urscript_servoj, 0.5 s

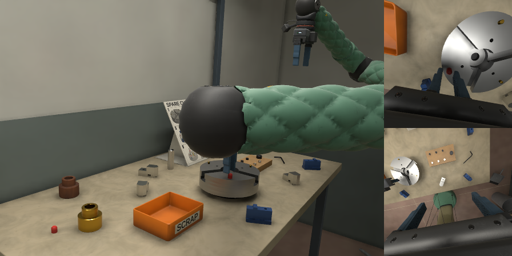R joints 98 50 -64 118 -69 115 -105, 606 -212 461, 0 0 -100, 0 -100 0, 110. L joints 87 49 -93 118 86 -86 70, 675 174 115, 0 0 -100, 1 -100 0, 26. Torso joints 682. Base. Camera 208 1048 451, 57 -80 -21, -81 -59 5
servoj([1.7078, 0.8640, -1.1129, 2.0626, -1.2064, 2.0100, -1.8407]) # right
rq_move(0) # right
servoj([1.5271, 0.8540, -1.6239, 2.0590, 1.4945, -1.5075, 1.2162]) # left
rq_move(195) # left
set_torso([0.682])
set_base([0.000, 0.000, 0.0000])

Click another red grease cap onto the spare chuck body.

servoj([1.7044, 0.8656, -1.1141, 2.0652, -1.2098, 2.0072, -1.8416]) # right
servoj([1.5488, 0.9418, -1.6235, 1.9283, 1.5237, -1.5055, 0.9884]) # left
rq_move(184) # left
set_torso([0.685])
set_base([0.000, 0.000, 0.0001])
